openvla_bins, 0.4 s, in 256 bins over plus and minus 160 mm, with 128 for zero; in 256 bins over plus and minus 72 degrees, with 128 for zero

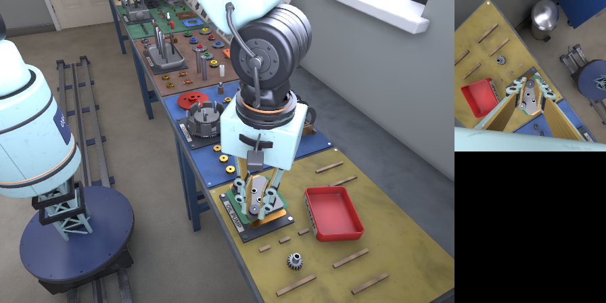R 58 111 604, 0 73 69, -93 -25 27, 23. Camera 584, 0 -72 -69

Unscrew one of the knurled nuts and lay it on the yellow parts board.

128 127 127 128 85 87 18
